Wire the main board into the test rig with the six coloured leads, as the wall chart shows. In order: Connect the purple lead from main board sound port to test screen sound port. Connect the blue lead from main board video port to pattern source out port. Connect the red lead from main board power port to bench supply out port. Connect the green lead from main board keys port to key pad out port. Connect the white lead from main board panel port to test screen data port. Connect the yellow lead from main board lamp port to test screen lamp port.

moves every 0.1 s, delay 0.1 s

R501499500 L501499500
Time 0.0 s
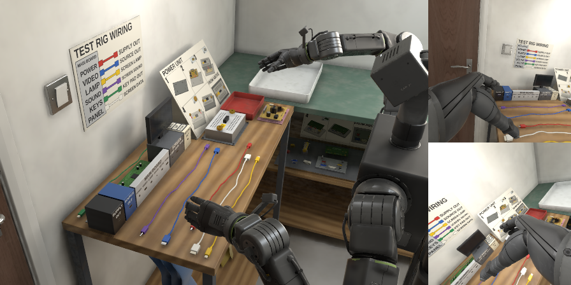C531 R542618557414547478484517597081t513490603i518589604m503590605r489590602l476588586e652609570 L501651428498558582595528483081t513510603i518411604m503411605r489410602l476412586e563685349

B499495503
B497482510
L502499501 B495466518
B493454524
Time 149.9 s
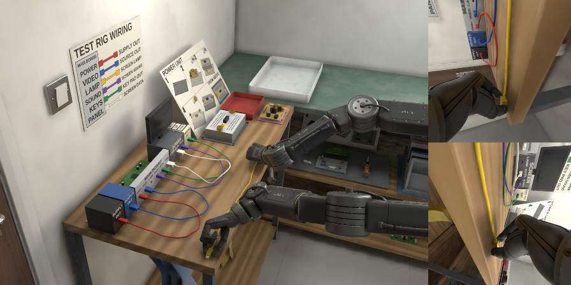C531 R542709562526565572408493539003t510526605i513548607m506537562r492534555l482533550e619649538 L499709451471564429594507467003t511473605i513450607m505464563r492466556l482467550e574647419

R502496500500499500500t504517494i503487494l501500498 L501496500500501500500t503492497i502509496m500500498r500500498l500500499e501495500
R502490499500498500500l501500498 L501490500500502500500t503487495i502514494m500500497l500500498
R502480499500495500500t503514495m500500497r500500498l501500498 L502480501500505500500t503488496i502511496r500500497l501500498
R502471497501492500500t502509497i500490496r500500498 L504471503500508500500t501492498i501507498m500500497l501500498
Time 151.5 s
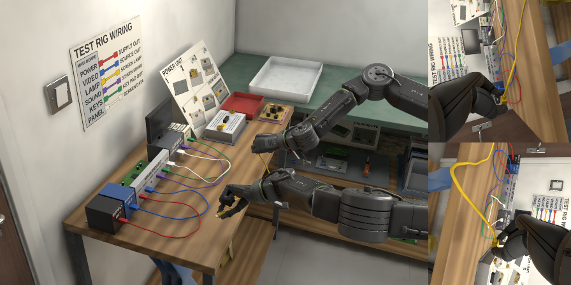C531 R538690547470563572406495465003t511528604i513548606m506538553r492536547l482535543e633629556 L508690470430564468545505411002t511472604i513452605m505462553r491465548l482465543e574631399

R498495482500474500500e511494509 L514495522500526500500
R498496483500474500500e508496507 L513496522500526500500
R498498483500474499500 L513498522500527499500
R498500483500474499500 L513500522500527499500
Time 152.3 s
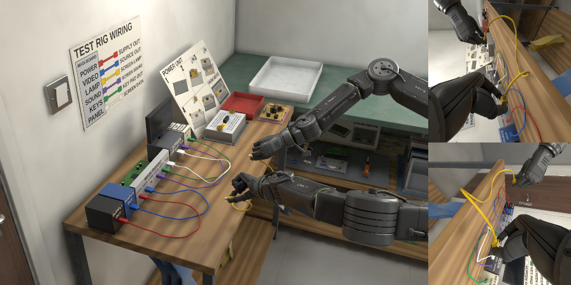C531 R535690535437563545439497421003t511528604i513548606m506538553r492536547l481535543e638628560 L516690485424564510491504401002t511472604i513452605m505462553r491464547l482465543e575630397

R498505486500477499500 L510505519500523500500
R499504488500480499500 L509504515500520500500
R500503491500485500500 L507503511500515499500
R500502494500490500500t502510497i502490496 L505502508500510500500t502491497i501508497l500500499
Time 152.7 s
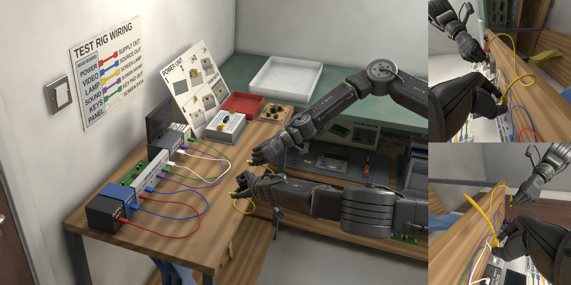C531 R534692531429564530459497409003t511528604i513548606m506538553r492536547l481535543e636628559 L519692492428564527468504405002t511472604i514452605m505462553r491464547l482465543e574629401

Rt501506499i501493498m500499501 L503501504t502494499i501505499l500501500
Rt501507498r500500501l501500501 L503500502500503500500m500500501r500500501l500501501
Ri501493498m500499502r500500502l501499502 Li501506498m500501502
Lr500501502
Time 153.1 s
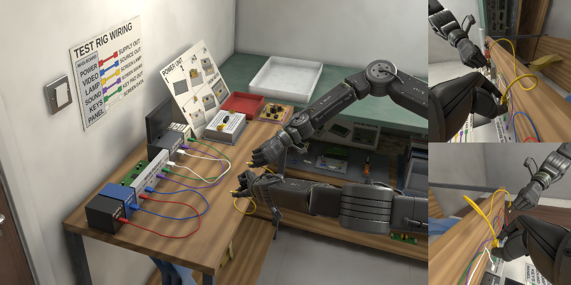C531 R534692530428564527463497407003t511527605i513549606m506537554r492536548l482535544e636628559 L519692493429564530463504407003t511472605i514451606m505462554r491464548l482466544e574628402

hold
hold
hold
B505500500
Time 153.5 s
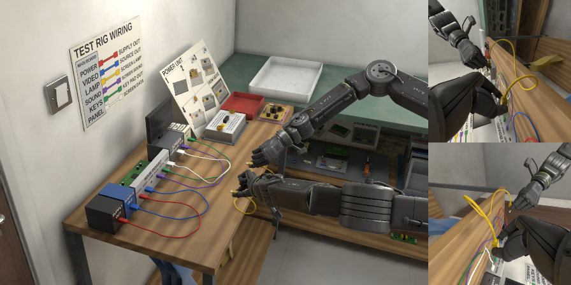C531 R534692530428564527463497407003t511527604i513549606m506537555r492536549l482534545e636628559 L519692493430564530463504407003t511473605i514451606m505463555r492465549l482466544e574628402

B513500500
B522500500
B531500500
B539500500
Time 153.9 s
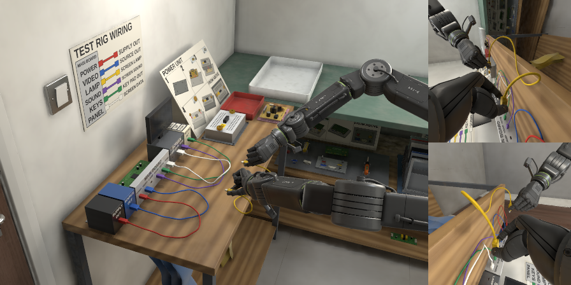C531 R526692533428564527463497407003t511527604i513549606m506537555r492536549l482534545e628628562 L512692496430564530463504407003t511473605i514451606m505463555r492465549l482466544e567628405

L500500500 B545500500
B550500500
B553500501
B554500501
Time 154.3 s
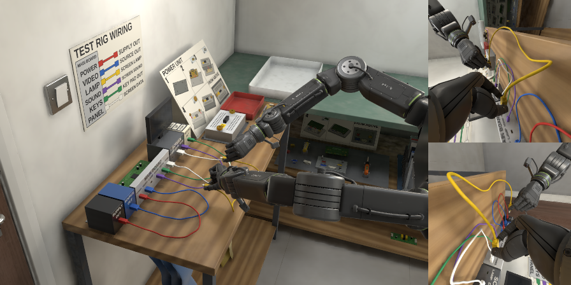C531 R507692540428564527463497407003t511527604i513549606m506537555r492536549l482534545e609628569 L493692503430564530463504407003t511473605i514451605m505463555r492465549l482466544e548628412

B552500500
B550500500
B546500500
B540500500
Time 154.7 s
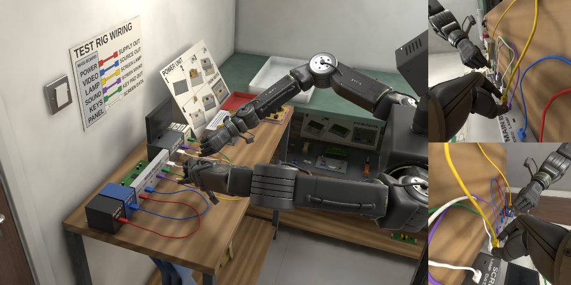C531 R490692547428564527463497407003t511527604i513549606m506537555r492536549l482534545e594628575 L475692510430564530463504407003t511473605i514451605m505463555r492465549l482466544e533628418

B532500500
B524500500
Lt502492498i500505499m500500501l501500501 B514499500
hold
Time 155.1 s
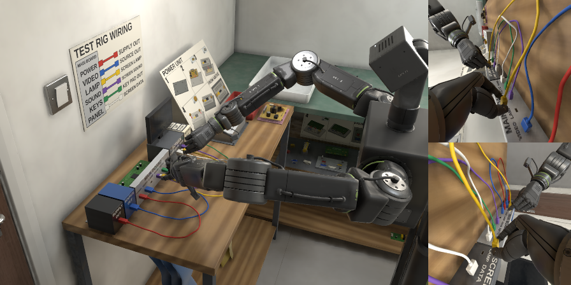C531 R478692551428564527463497407003t511527604i513549606m506537555r492536549l482534545e580628581 L463692514430564530463504407003t511473605i513451606m505463555r492465549l482466544e519628423

hold
hold
hold
Lt501494498i501507498
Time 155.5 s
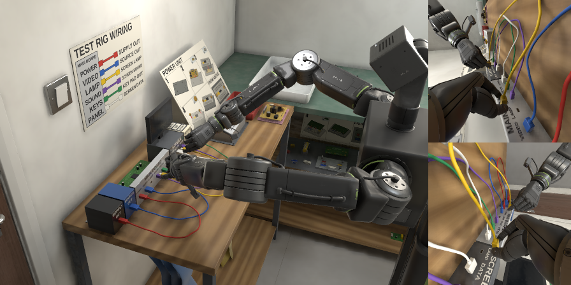C531 R478692551428564527463497407003t511527604i513549606m506537555r492536549l482534545e580628581 L464692514429564530463504407002t512472605i513450606m505463556r492465550l482466545e519628424

hold
hold
hold
hold
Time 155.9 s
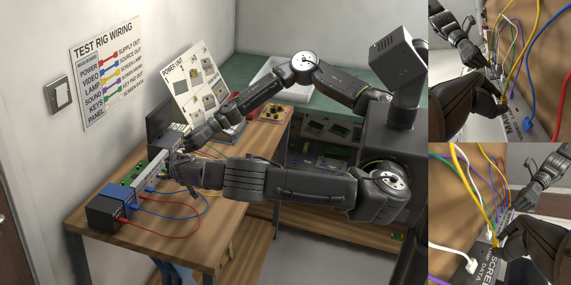C531 R478692551428564527463497407003t511527604i513549606m506537555r492536549l482534545e580628581 L464692515430564530463504407002t512472604i513450606m505463556r492465550l482466545e519628424

R500501500 L500501500
R498506500 L498506501
R496512500500501499500 L496512502499500499500
R493518501499501499500 L494518503
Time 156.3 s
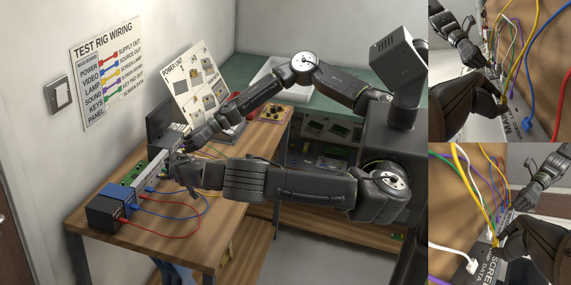C531 R477694552428564527463497407003t511527604i513549606m506537555r492536549l482534545e579629580 L463694515430564530463504407002t512472604i513450606m505463556r492465550l482466545e519630425

R490521502499501499500 L491521503498501499500
R489520503499501499500 L490520504
R488516503 L489516504
R491511503 L491510504499500500500
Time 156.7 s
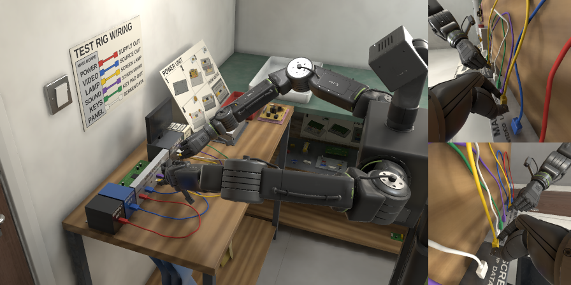C531 R474700552429565527462497407003t511527604i513549606m506537555r492536549l482534545e577634579 L460700516431566530463503407002t512472604i513450606m505463556r492465550l482466545e518633428

R493506503 L493505502
R496502502 L496502502
R498501501 Lt499494498
L500500500
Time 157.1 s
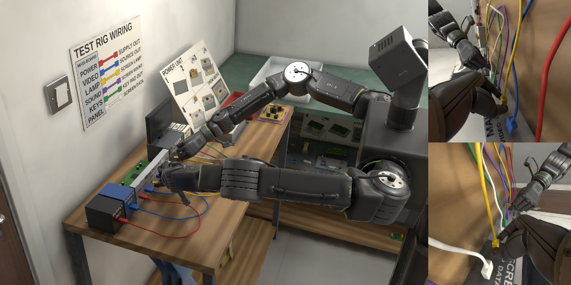C531 R472702553429566527462497407003t511527604i513549606m506537555r492536549l482534545e574636576 L457702517431566529463502407002t511472604i513450606m505463556r492465550l482466545e518635432

hold
hold
hold
Rt503511497i502489496 L500499500t504490498i502511496m500500499
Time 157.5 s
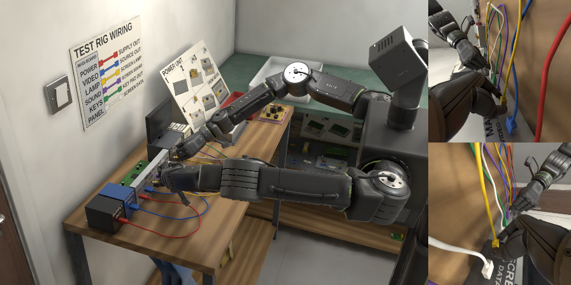C531 R471702553429565527462497407003t511527604i513549606m506537555r492536549l482534545e574637576 L457702517431566529463502407002t510472604i513450606m505463556r492465550l482466545e518635432

R501499500t503513496i502487495m500500499r500500499l500501499 L499499500t504489497i502513495m500499498r500499499l500500499
R501499501m500501499 L498499501t503488496i502513495r500499498
R499499501m500501498r500500498 L498499501m500499498l500499498
R498499501l500500499 L498499501t502487496
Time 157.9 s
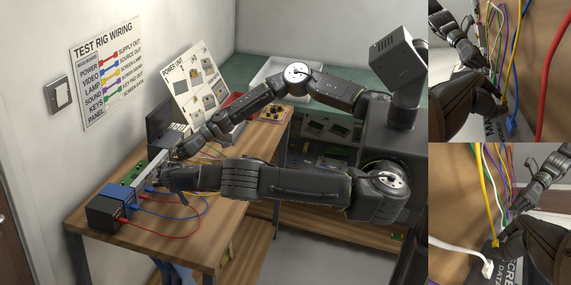C531 R471702554429565527462497407003t511528604i513548606m506538554r492536548l482535544e574637576 L456702517431566529463502407003t511472604i513452606m505462554r492464548l482466544e518635433

R498499501 L497499501
R498499501 L497499501
R498499501501500500500 L497500501
R497500501 L496500501499500501500t502486496i502514495r500499499
